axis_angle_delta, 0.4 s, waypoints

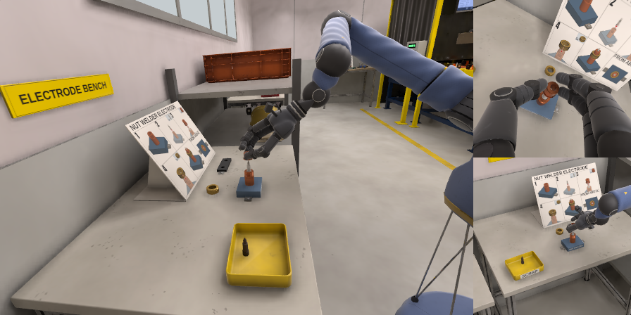R 839 -115 147, 78 -1 -62, 20 -95 26, 16, tips 0 -20 175, 15 16 176, -15 21 178. Base. Camera 813 608 425, 8 -92 -38, -100 -6 -8

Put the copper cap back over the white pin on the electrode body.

position: -0.1 0.0 -0.9; rotation: -1.00 0.04 0.01 1.5; gripper: 0.1; thumb: 0.0 0.5 -0.2; index: 0.0 0.0 0.0; middle: 0.0 -0.6 -0.2
base: 0.0 0.0 0.0
